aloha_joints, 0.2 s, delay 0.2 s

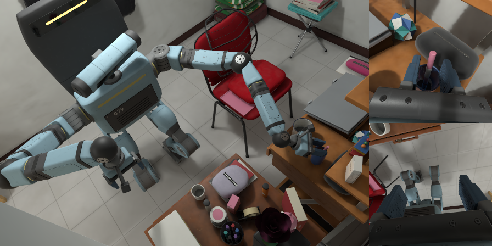R joints 127 34 -100 89 -60 101 -125, 578 -195 419, 0 0 -100, 0 -100 0, 94. L joints 92 36 -115 61 23 -58 -77, 886 495 115, 73 61 -31, 64 -77 0, 36. Torso joints 128. Camera 1093 -133 1191, -56 22 -80, 60 77 -21
[1.608, 0.622, -2.007, 1.060, 0.403, -1.019, -1.352, 0.38, 2.212, 0.597, -1.753, 1.554, -1.046, 1.766, -2.182, 1.00, 0.128]

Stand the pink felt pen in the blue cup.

[1.622, 0.639, -2.005, 1.109, 0.401, -1.050, -1.350, 0.38, 2.212, 0.598, -1.753, 1.556, -1.047, 1.765, -2.181, 1.00, 0.128]
